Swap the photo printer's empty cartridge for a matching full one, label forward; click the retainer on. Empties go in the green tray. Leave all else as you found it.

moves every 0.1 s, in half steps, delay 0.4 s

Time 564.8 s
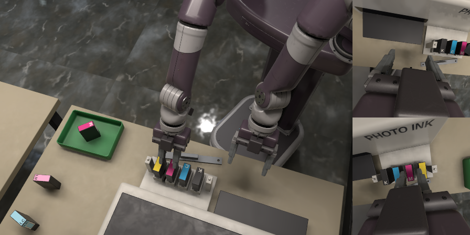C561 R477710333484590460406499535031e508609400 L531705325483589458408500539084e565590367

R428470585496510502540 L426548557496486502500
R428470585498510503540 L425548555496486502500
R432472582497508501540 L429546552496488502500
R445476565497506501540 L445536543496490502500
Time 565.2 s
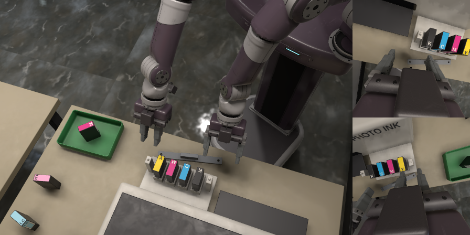C561 R463703349481589458409500540031e503603412 L515715336487588454404501528084e549601374

R461482547499506502540 L462524530498492503500
R482490524501504503540 L482510514
R497496508502502501540 L495502504
R504498500500500500523
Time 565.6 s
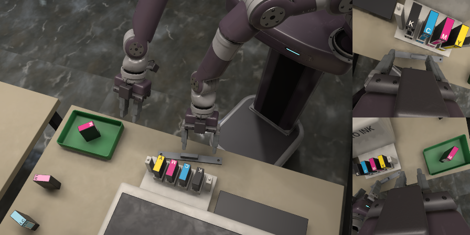C561 R447697367478587456411500546031e499600425 L499725347492586450402501518084e537614383

R503498499500500500500
hold
hold
hold
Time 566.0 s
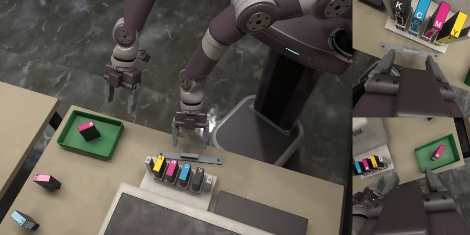C561 R442695373476587456412500548079e497599429 L494729352493586449401500514084e534620387

hold
hold
hold
R506498499 L502498497
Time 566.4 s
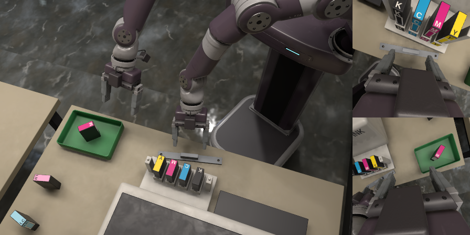C561 R442695373476587456412500548094e497599429 L493729352492586449401500514084e534620387

hold
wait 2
L500514488497502501493
L498528477496502500492
L497538475
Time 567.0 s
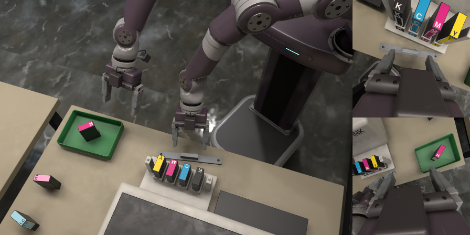C561 R442695373476587456412500548094e498599429 L493729351492586449401500514084e534620386

L497540479497502501500
L500540486
L501534491
L500522496
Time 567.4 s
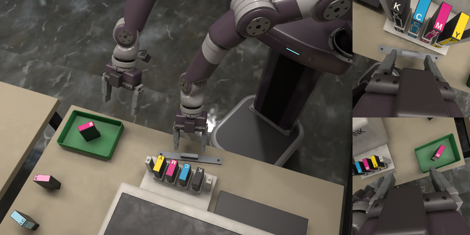C561 R442695373476587456412500548094e498599429 L493732349492585448401500515076e533623385

L501510498
hold
hold
hold
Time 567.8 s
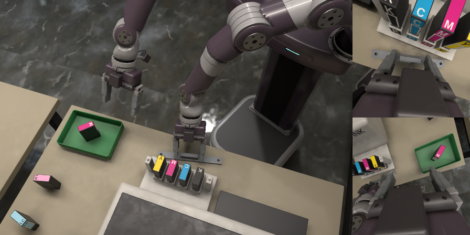C561 R442695373476587456412500548094e498599429 L492740345492584447401501516076e532632383

L504498500500500500460
L504498500500500500460
L503498499502500501460
L502498501502500501490
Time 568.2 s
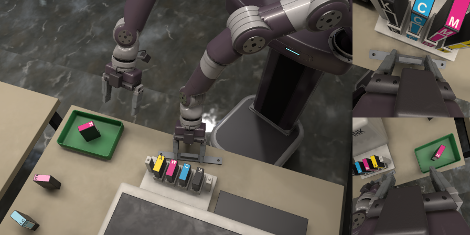C561 R442695373476587456412500548094e498599429 L492742345492584447401500516076e532633383

L502498501499500502490
L502498501499500502490
hold
hold
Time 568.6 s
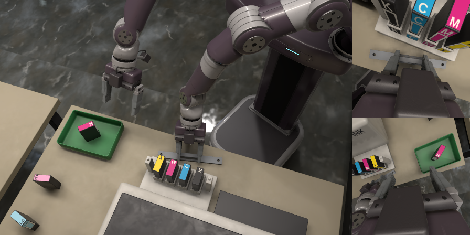C561 R442695373476587456412500548094e498599429 L492742345492584447401500516059e532633383

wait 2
L503476499
L503448499
L503418499e518434502
L503400499
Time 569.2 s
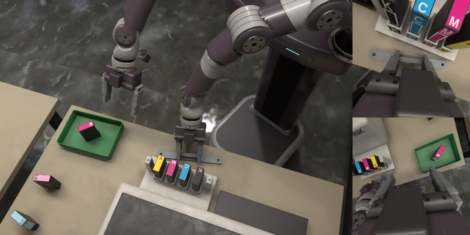C561 R442695373476587456412500548094e498599429 L492741345491584447401500516059e532633383

L501390491501502498500
L496392476501506498500
L489410446501516498500
L479434421502524497500
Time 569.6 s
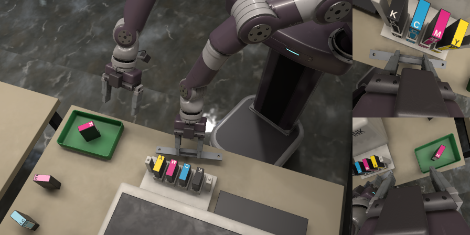C561 R442695373476587456412500548094e498599429 L492730345490584447401499516059e534625383

L475462420502524497500
L474484436501518498500
L478508463499510502500
L482520487499504502500
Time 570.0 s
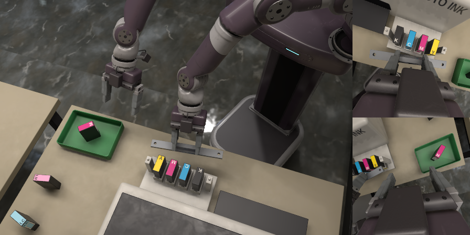C561 R442695373476587456412500548094e498599429 L490710338487585449403500524059e539607380

L491516499
hold
L502500501
hold
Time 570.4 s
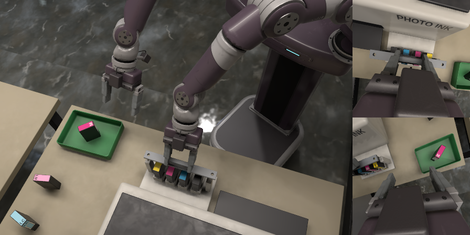C561 R442695372476587456412500548094e498599429 L485709326483586451406501535059e540607371

L503500499
L503506499
L501514498
L501518498
L503520499
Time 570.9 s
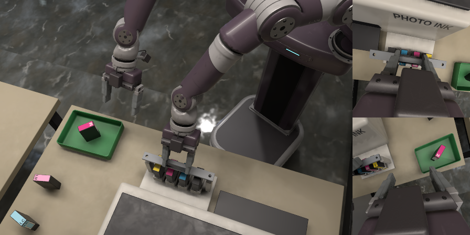C561 R442695373476587456412500548094e498599429 L484710326483585451406501535059e539610371

L504520500
L503522499
L503522499
L503530499
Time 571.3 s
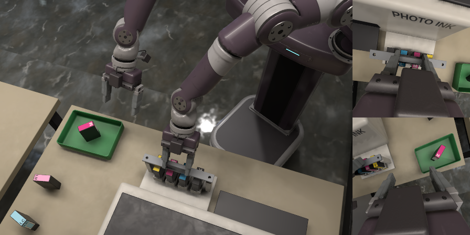C561 R442695373476587456412500548094e498599429 L484713326483586451406501535059e538612371

hold
hold
hold
hold
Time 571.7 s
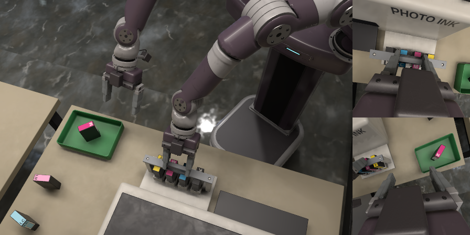C561 R443695373476587456412500548094e498599429 L484715326482585450406501535059e537615371

L503520499
L503512499
L503504499
L504496500
L504494500
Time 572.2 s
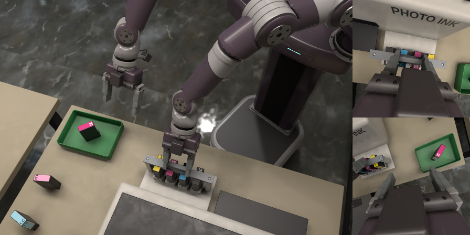C561 R443695373476587456412500548094e497600429 L484715326482585450406501535059e537615371

hold
hold
hold
L502496501
